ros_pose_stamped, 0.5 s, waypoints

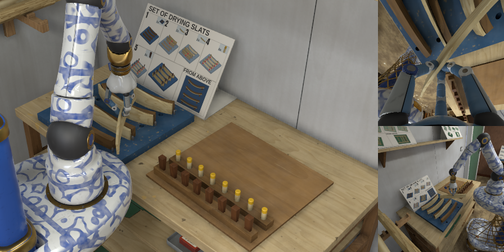R 404 207 157, 0 1 -100, 61 -79 -1, 4, tips 0 -14 146, 5 5 145, -8 5 145. Base. Camera -576 -957 1240, 59 53 -60, 68 -73 2
pose: {position: {x: 0.4038, y: 0.2068, z: 0.1571}, orientation: {x: -0.946, y: -0.323, z: 0.001, w: 0.004}}
gripper: {position: 0.0044}
thumb: {thumb_x: 0.0000, thumb_y: -0.0145, thumb_z: 0.1463}
index: {index_x: 0.0045, index_y: 0.0050, index_z: 0.1453}
middle: {middle_x: -0.0078, middle_y: 0.0052, middle_z: 0.1446}
base: {forward: 0.0000, left: 0.0000, turn_left: 0.000}

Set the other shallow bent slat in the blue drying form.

pose: {position: {x: 0.3509, y: 0.3025, z: 0.1575}, orientation: {x: -0.809, y: -0.587, z: 0.004, w: 0.005}}
gripper: {position: 0.0000}
thumb: {thumb_x: 0.0000, thumb_y: -0.0057, thumb_z: 0.1419}
index: {index_x: -0.0033, index_y: -0.0024, index_z: 0.1392}
middle: {middle_x: -0.0010, middle_y: 0.0003, middle_z: 0.1407}
base: {forward: -0.0001, left: 0.0001, turn_left: 0.000}
